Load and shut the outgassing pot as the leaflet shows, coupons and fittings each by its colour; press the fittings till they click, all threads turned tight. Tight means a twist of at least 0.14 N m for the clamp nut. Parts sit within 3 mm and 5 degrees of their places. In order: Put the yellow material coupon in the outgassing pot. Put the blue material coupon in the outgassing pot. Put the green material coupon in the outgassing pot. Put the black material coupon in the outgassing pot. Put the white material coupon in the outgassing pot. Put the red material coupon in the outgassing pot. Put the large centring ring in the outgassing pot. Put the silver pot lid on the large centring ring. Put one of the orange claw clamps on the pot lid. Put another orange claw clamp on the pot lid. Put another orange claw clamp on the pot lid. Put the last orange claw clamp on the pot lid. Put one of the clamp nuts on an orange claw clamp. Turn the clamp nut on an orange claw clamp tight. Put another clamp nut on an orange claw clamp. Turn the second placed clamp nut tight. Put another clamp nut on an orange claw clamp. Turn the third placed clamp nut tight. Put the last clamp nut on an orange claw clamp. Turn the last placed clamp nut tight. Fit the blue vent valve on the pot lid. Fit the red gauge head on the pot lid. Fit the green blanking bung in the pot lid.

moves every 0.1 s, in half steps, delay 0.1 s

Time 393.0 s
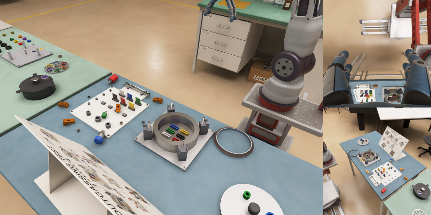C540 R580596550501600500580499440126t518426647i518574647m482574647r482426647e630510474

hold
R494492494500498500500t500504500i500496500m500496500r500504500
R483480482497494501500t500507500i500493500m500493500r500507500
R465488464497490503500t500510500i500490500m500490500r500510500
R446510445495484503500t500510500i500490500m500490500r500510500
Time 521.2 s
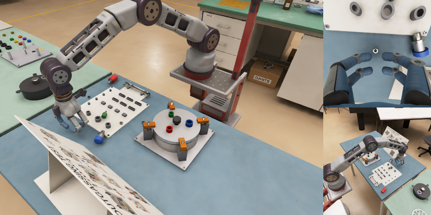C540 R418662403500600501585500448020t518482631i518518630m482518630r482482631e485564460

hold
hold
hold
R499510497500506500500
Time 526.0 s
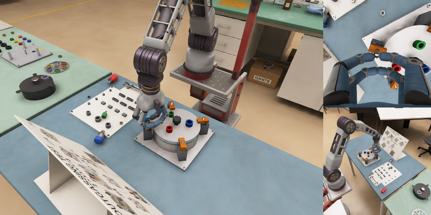C540 R495643393500600500587500549008t518488630i518512630m482506630r482494630e529528464

R500506500
R500512500
R500514500
R500514500
R500514500
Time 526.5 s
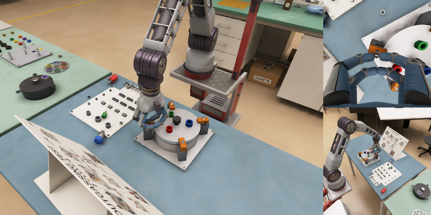C540 R495645393500600500587500549008t518488630i518512630m482506630r482494630e528529463

R500512500
hold
hold
R492502499496548499500t500506496i500491496m500491495r500509495
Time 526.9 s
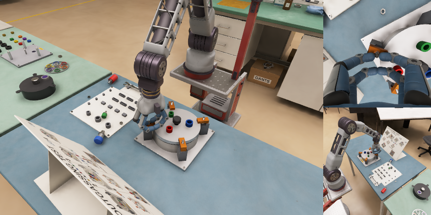C540 R495647393500600500587500549008t518488630i518512629m482506630r482494630e528530462

R484500499494598498500t500508495i500488494m500488493r500512493
R480500502492616499500
R480500504491616501500
R482500509493614502500
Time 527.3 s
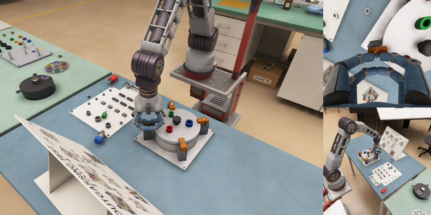C540 R492647392499600496600501494007t518488630i518512630m482506630r482495630e527529463

R484500512494612504500
R487500515494610506500
R491500516496608507500
R495500517498608506500
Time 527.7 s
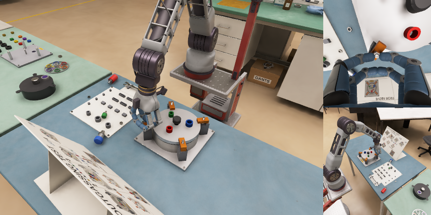C540 R488646394491599495562501422007t518489630i518512630m482506630r482495630e528528465

R498502518499610502500
R500502519500612500500
R505502518500614500500
R509502518501616503500
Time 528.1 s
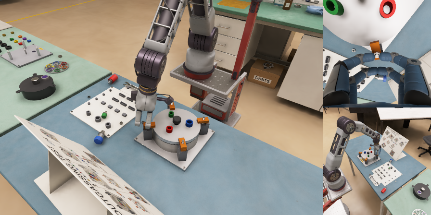C540 R487646398488599503484501401007t518489630i518512630m482506630r482495630e528528465

R512502514502616501500
R515502511500614500500
R517502507500616500500
R518502504502616501500
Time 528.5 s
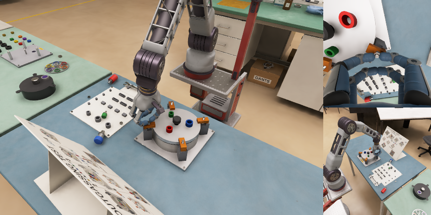C540 R490646402494599512415501448007t518489630i518512630m482506630r482495630e527529463

R519502500502616501500
R518502495500616500500
R517502493500616500500
R514502488500616500500
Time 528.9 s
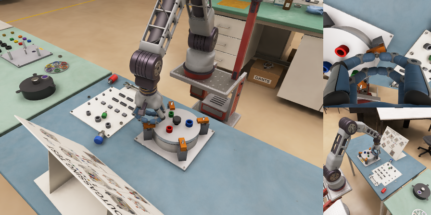C540 R494646402505599513405500532007t518489630i518512630m482506630r482495630e526530463

R513502485500616500500
R509502484500616500500
R505502483500614500500i500488494m500489493r500511493
R502502486500584500500t500504498i500494498m500494497r500506497
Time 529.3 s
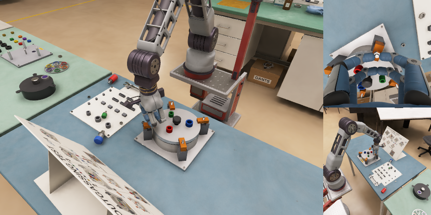C540 R497646399512599505464500593007t518489630i518512630m482506630r482495630e526529464

R500502494500540500500t500501500i500500501m500499500r500501500
Rt500499500i500501500m500501500r500499500
hold
Rt500498500i500502500m500501499r500499499
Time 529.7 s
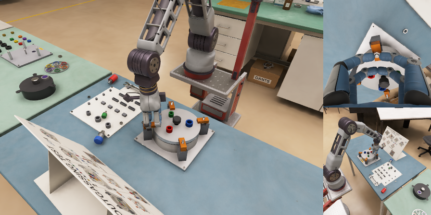C540 R497646397513599500503500600008t518488630i518512630m482507631r482494631e526529465

Rt500498500i500502500m500501499r500499499
Rt500494500i500506500m500506500r500494500
Rt500493500m500508500r500491500
Rt500496501i500503501m500508501
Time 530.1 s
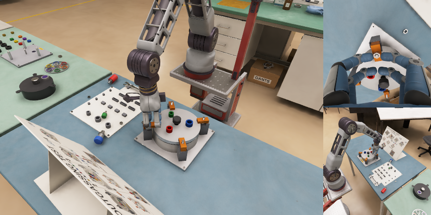C540 R497647397513599500502500600016t518484630i518516630m482511630r482490630e526529464

Rt500501501r500495501
Rt500502500i500499500
hold
R499500504500470500500i500499500r500499500
R498498512500422500500
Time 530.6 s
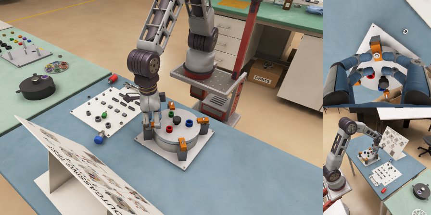C540 R497647397513599500502500600019t518483630i518518630m482517631r482484631e526529464

R495498515500394500500
R491498516500386500500
R488500513501384498500
R486498510501384498500
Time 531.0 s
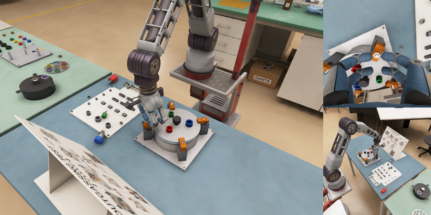C540 R496646401510599508437500578018t518483630i518517631m482517631r482483631e526530463

R485500508500384500500
R484500505499384502500
R481500500500384500500
R482500496500386500500
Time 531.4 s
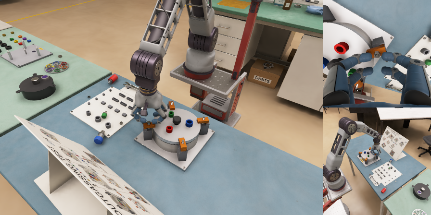C540 R492646402500599513400500501018t518483630i518517631m482517631r482483631e527530463

R484500491500386500500
R487500489500384500500
R488500486500384500500
R490500484500384500500
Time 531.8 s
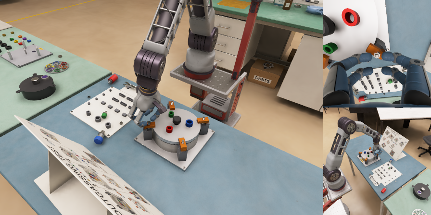C540 R489646401491599509435501424018t518483630i518517631m482517631r482483631e528529464

R495500482500386500500
R499500483500388500500
R504500482500390500500t500503500i500496500m500496500r500504500
R507500485500394500500t500505500i500495500m500495500r500505500
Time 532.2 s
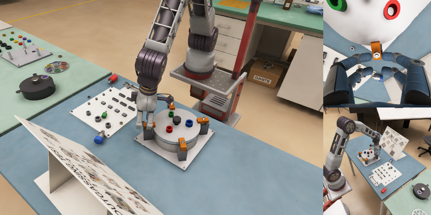C540 R487646397487599499515501401018t518483630i518517631m482517631r482483631e529528465

R509502486500394500500i500495500m500495500r500505500
R510502488500394500500t500504500i500495500m500495500r500505500
R514502490501394498500t500498500i500500499m500495500r500505500
R514502494501396498500i500501500m500495500r500505500
